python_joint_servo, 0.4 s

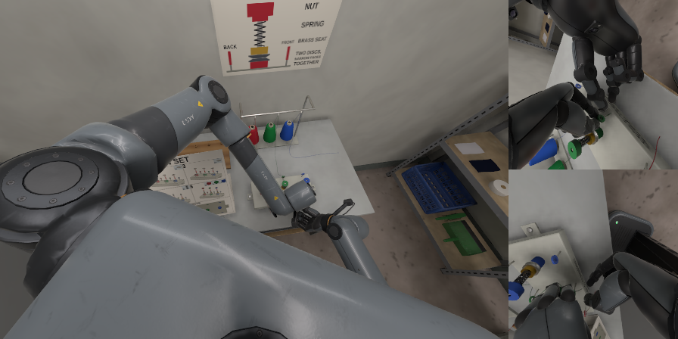R joints -19 34 -34 120 50 -58 141, 341 -56 63, 29 93 -23, -26 -16 -95, 5, tips 17 31 123, 25 61 125, 6 44 75, -13 40 66. L joints 73 21 -118 106 28 -66 61, 392 -23 60, 18 53 -83, -53 76 38, 0, tips 16 -42 123, 24 -51 125, 6 -44 69, -13 -41 61. Torso joints 856. Base. Head 22 62. Camera 110 24 741, 44 17 -88, 37 -93 0
right.servo_j([-0.329, 0.596, -0.593, 2.090, 0.868, -1.014, 2.452])
right.gripper.move(0.005)
right.move_thumb(0.017, 0.031, 0.123)
right.move_index(0.025, 0.061, 0.125)
right.move_middle(0.006, 0.044, 0.075)
right.move_ring(-0.013, 0.040, 0.066)
left.servo_j([1.272, 0.374, -2.068, 1.848, 0.481, -1.144, 1.071])
left.gripper.move(0.000)
left.move_thumb(0.016, -0.042, 0.123)
left.move_index(0.024, -0.051, 0.125)
left.move_middle(0.006, -0.044, 0.069)
left.move_ring(-0.013, -0.041, 0.061)
torso.move(0.856)
base.move(0.000, 0.000, 0.000)
head.move(0.380, 1.083)

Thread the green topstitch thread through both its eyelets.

right.move_index(0.025, 0.062, 0.125)
right.move_ring(-0.013, 0.040, 0.067)
left.servo_j([1.261, 0.367, -2.073, 1.840, 0.471, -1.144, 1.077])
left.move_thumb(0.017, -0.045, 0.122)
left.move_index(0.023, -0.048, 0.123)
